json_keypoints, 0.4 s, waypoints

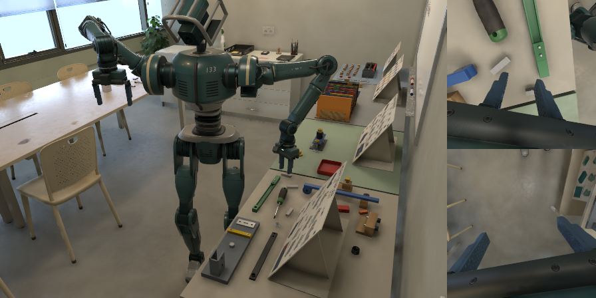R 389 -253 485, 0 0 -100, 0 100 0, 110. L 128 389 86, -1 -1 -100, -73 -69 1, 43. Base. Camera 1547 382 925, -87 -17 -46, -18 98 -3
{"right": {"points": [389.4, -253.4, 605.1, 389.3, -318.3, 485.0, 389.4, -188.3, 485.2]}, "left": {"points": [128.7, 390.1, 205.6, 105.1, 367.6, 85.9, 150.8, 410.8, 85.3]}, "base": [0.0, 0.0, 0.000]}

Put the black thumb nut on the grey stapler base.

{"right": {"points": [389.5, -253.3, 605.0, 389.5, -318.3, 484.9, 389.5, -188.3, 485.0]}, "left": {"points": [126.8, 499.2, 230.2, 104.3, 475.8, 110.5, 147.6, 521.5, 110.0]}, "base": [0.0, -0.1, 0.000]}
